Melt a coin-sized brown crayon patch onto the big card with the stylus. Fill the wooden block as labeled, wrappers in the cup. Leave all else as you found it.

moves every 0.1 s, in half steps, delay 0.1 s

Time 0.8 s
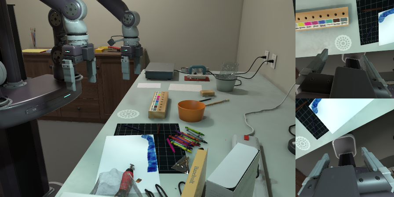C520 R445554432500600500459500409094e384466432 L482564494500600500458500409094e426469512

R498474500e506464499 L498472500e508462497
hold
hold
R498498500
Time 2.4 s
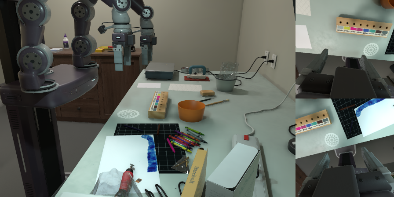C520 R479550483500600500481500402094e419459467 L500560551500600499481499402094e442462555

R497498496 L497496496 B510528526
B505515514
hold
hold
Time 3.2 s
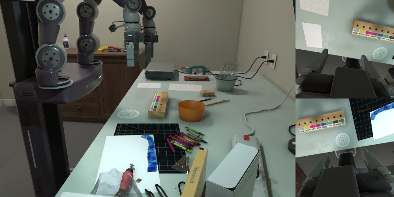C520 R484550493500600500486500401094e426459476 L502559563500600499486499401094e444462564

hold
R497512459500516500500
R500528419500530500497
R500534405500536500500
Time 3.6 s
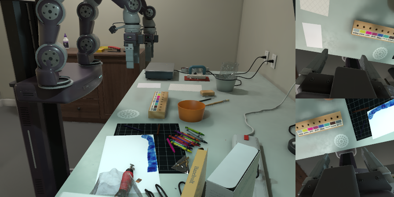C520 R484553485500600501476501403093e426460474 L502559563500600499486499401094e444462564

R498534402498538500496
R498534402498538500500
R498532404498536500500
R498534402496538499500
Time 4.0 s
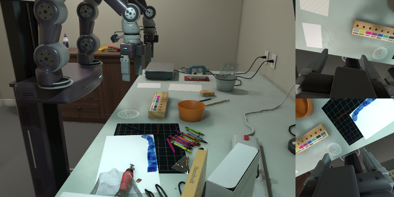C520 R484560465500600501450501413089e430461469 L502559563500600499486499401094e444462564

R498534402496538499497
R498534402498538500500
R498532402498538500500
R500532405496536499500
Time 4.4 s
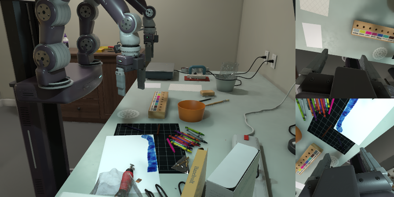C520 R485567446500600502430501429086e435463463 L502559563500600499486499401094e444462564

R500534405496536499496
R498534402496538499500
R498532402496536499500
R498532404498536500500
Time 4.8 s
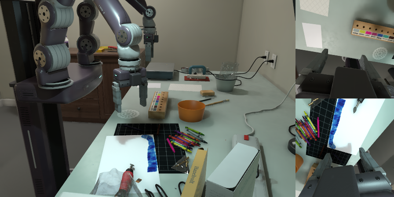C520 R485575423500600501412500453082e443469449 L502559563500600500486500401094e444462564

R500534405498538500497
R498534402498538500500
R498534402496538499500
R500534403496538499500
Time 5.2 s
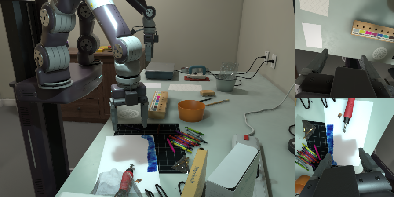C520 R485582405500600501403500476079e447475439 L502559563500600500486500401094e444462564

R500534403498538500496
R498532404498536500500
R499530411496534499500
R500518443496522499500
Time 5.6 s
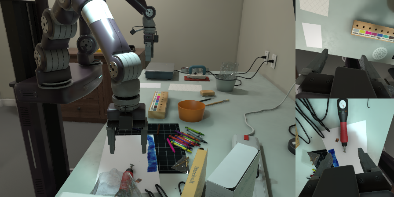C520 R485590382500600501400500507075e450489423 L502559563500600500486500401094e444462564

R499506482
hold
hold
hold
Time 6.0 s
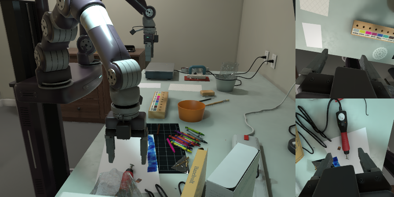C520 R485591380500600500400500510075e450491421 L502559563500600500486500401094e444462564

hold
R498496502
hold
hold
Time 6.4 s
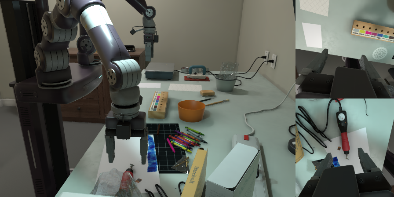C520 R485591379500600500400500510075e450491421 L502559563500600500486500401094e444462564

hold
R493506479500502500472
R489516456500504500460
R487520445500506500460
R487520447500506500460
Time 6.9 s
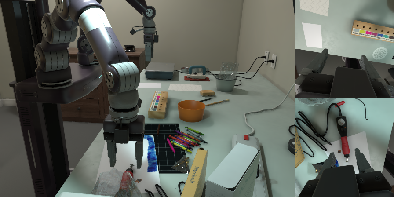C520 R484594373500600500401500511033e450496416 L502559563500600500486500401094e444462564

R488520453498504500466
R490518464498502500500
R495516481
R499516496
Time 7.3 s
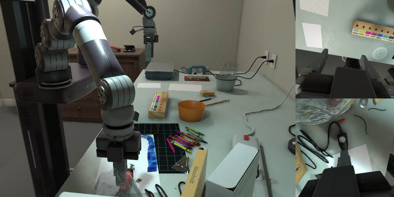C520 R481598364500600500401500514000e449503411 L502559563500600500486500401094e444462564

R498516502
R498514502
R499508504
R501504508
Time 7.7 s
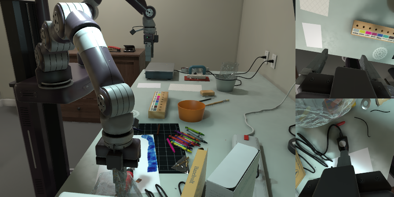C520 R481601364500600500401500514000e450504411 L502559563500600500486500401094e444462564

R500504512
R500502514500500500514
R500488512502500500507
R500474510502500500540
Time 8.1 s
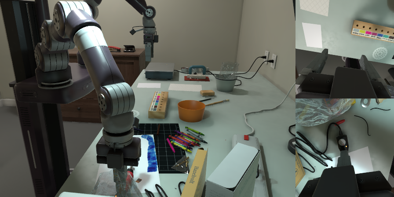C520 R482601366500600499401500514013e450503412 L502559563500600500486500401094e444462564

R501460516500500498540
R502458527500500498540
R501472520500500500500
hold
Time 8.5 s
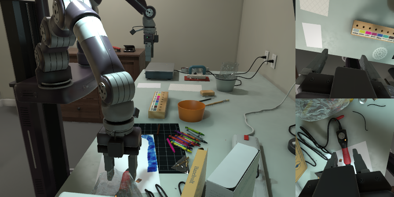C520 R482595369501600500401501514045e449497415 L502559563500600500486500401094e444462564

hold
hold
R498496502
hold
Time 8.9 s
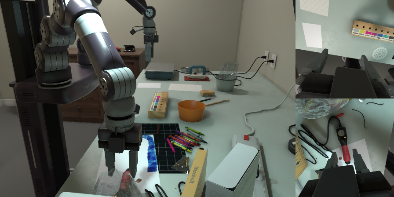C520 R482594369500600500401500514045e449496415 L502559563500600500486500401094e444462564

hold
hold
E498502
E481513
E454533
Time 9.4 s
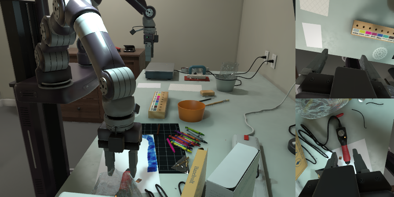C520 R482594369500600500401500514045e449496415 L502559563500600500486500401094e444462564

E427552
E416560
E428551
hold
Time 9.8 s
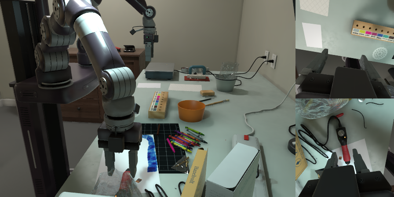C520 R482594369500600500401500514045e449496415 L502559563500600500486500401094e444462564

hold
hold
hold
hold
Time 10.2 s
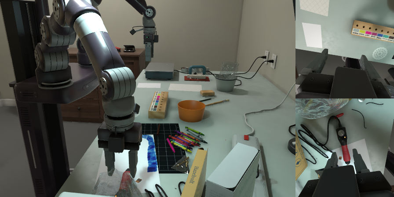C520 R482594369500600500401500514045e449496415 L502559563500600500486500401094e444462564

hold
hold
R503498514500484500500
R508498527500468500503
R510498533500462500500
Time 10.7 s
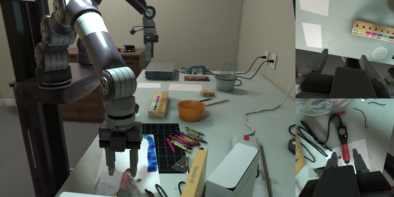C520 R483594372500600500400500503048e449495417 L502559563500600500486500401094e444462564

R510498533500462500500
R508498533500462500500
R509498531500462498500
R507498531500462500500
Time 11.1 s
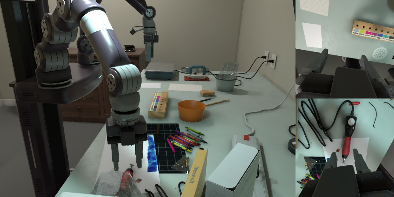C520 R486594378500600500403500474048e451493420 L502559563500600500486500401094e444462564

R507498531500462500503
R510498533502462500500
R510498533502462500500
R509498531500462500500
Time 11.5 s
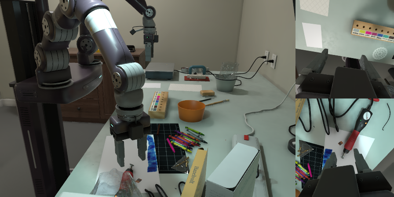C520 R488594385500600500415500448051e452491423 L502559563500600500486500401094e444462564

R507500531500462500503
R507500531500462500500
R509498531500462500500
R509498531500464500500
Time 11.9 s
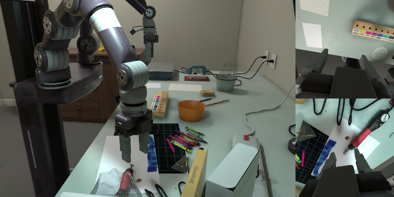C520 R490594391500600500433500426054e454489427 L502559563500600500486500401094e444462564

R509498531502462500503
R507498531502462500500
R507498531500464500500
R509498531500462500500
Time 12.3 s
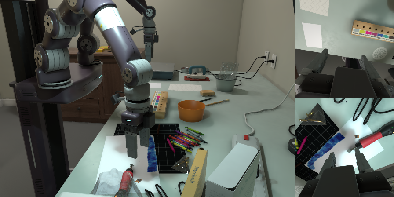C520 R492594397500600500454500411057e455488429 L502559563500600500486500401094e444462564

R509498531500462500503
R509500531500462500500
R507500531500462500500
R507498531502462500500
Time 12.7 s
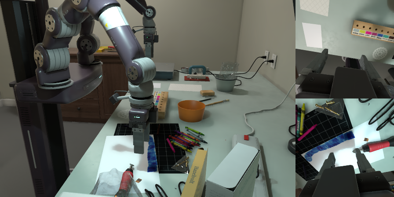C520 R495595404500600500485500401060e457487434 L502559563500600500486500401094e444462564

R509498531502462500500
R509498531500462500500
R509500531500464498500
R509498531500464498500
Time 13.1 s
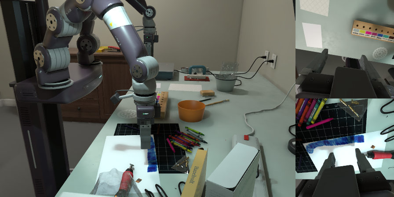C520 R497595410500600500510500400060e458486436 L502559563500600500486500401094e444462564

R507498529500462500500
R507500531500462500500
R509500531502462500500
R509498531502462500500
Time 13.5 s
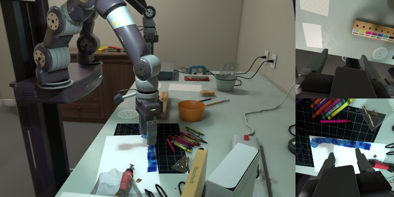C520 R499595417500600500541500409060e459486441 L502559563500600500486500401094e444462564

R509498529500462500500
R509498529500464500500
R507500531500464500500
R507500531500462500500
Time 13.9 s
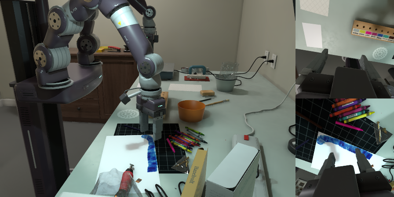C520 R501595423500600500562500422060e460485443 L502559563500600500486500401094e444462564

R507498531502462500500
R509498531502462500500
R509500531500462500500
R509500531500462500500
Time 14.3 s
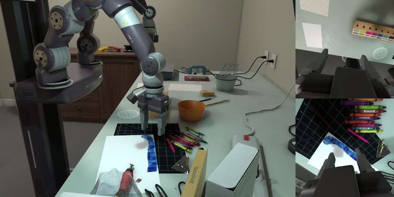C520 R504595430500600500584500446060e462485448 L502559563500600500486500401094e444462564

R507500529500462500500
R507498529502462500500
R509498529502462500500
R509498531500462498500
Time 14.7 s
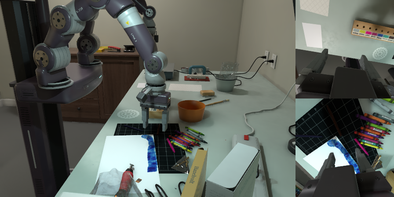C520 R505596436499600500595501468060e463485450 L502559563500600500486500401094e444462564

R509500529500466498500
R504498518500480500500
hold
hold
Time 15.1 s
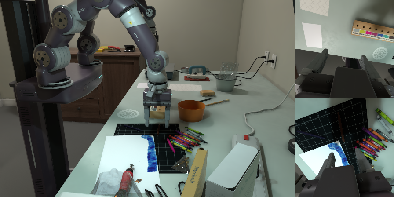C520 R507596440499600500599501488060e464485454 L502559563500600500486500401094e444462564

hold
hold
R500518508500500500484
R500536516500500500470e525518502 Le502502500
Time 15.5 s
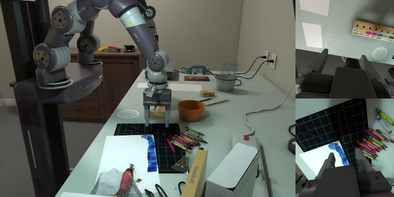C520 R507597441499600500599501488056e465486454 L502559563500600500486500401094e444462564

R501542520500502500500
R502538518
R501532512
R499524504
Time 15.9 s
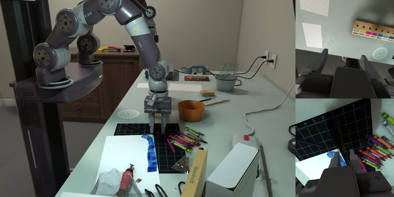C520 R508606445499600500599501487030e470491455 L502559563500600500486500401094e444462564

R498520500
R498518500
hold
R498506500
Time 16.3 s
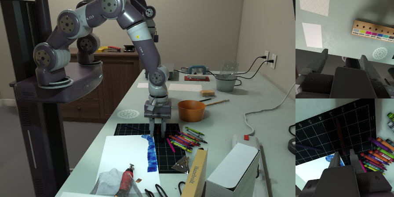C520 R508609445499600500599501487030e472493454 L502559563500600500486500401094e444462564

hold
hold
R498500500501500498476
R498496500
hold
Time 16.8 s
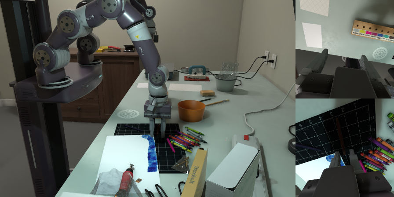C520 R508609445499600500599501487014e472493454 L502559563500600500486500401094e444462564

hold
R498496499
R498496499500500500497
R500498500500500500505
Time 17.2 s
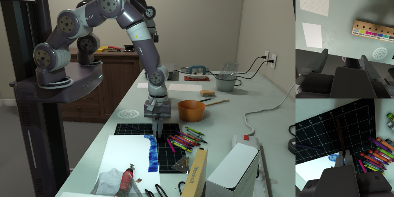C520 R508609444500600500599500487007e471493454 L502559563500600500486500401094e444462564

hold
hold
hold
R496474501 L492506459486500501489
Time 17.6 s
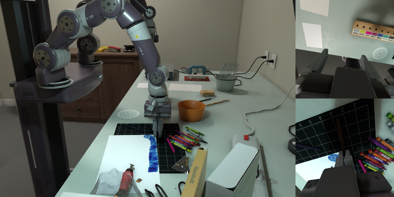C520 R508609445500600500599500487007e471493454 L502559563500600500486500401094e444462564

R495452505502500500500 L486514417470500503479
R488454519512500499500 L484514401464500504500
R481472533522500499500 L484514401462500505489
R476484545530500497500 L486514400462500505500
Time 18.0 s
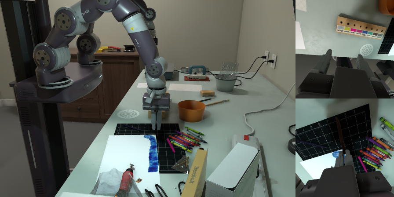C520 R506600448501600508599500487007e466486454 L499563544497597477487477404062e446463562

R473488552536500496500 L486512400462500505489
R470490555538502495500 L486510400462502505500
R470490555538502495500 L486510400460500503490
R470490555538500495500 L485510403460500503500
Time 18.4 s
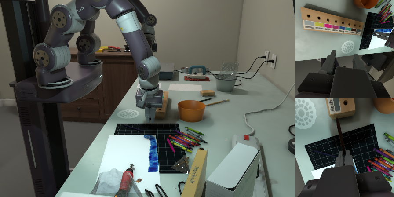C520 R501599458504595530599500487007e464485453 L497565525493589456488455411041e449465560

R470490555538500495500 L485510403462500505491
R472488554538500495500 L487512411466500504500
R472488554538500495500 L489518418470500503500
R470488555538500495500 L490528434480500501500
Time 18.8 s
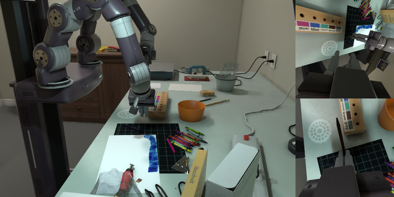C520 R495597470507584554599500487007e462486450 L494569505491576435490435425032e456470555

R471486550536500496500 L493538452488498501500
R483490531524500496500 L494526477
R493496512
hold
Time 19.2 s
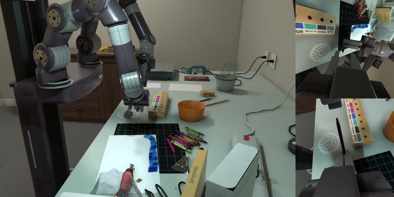C520 R491595478509571570599500487007e462489447 L493575496490571430491429430032e461476551

hold
hold
hold
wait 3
L497512488500500500495
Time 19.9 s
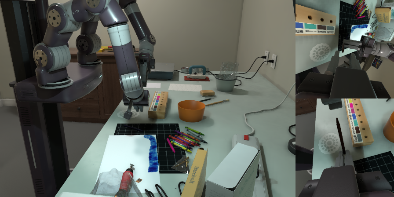C520 R490595478509571570599500487007e462489447 L493575497490571430491429430032e461476551

L494528477500500500490
L495536470
L495536472
L496522484
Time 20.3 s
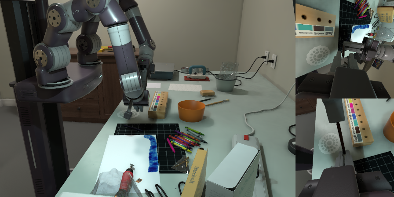C520 R490595478509571570599500487007e462489447 L492582491490571430491429430022e465481546

L497506497500500498500
hold
L499498502500500500485
L498498500
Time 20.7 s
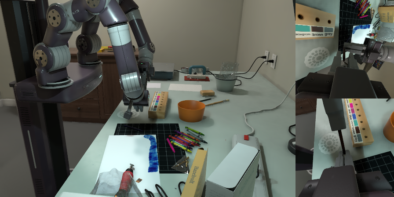C520 R490595478509571570599500487007e462489447 L492583490490571430490429430018e465482545

hold
hold
R499498502500500500518
L498498500500500500497
hold
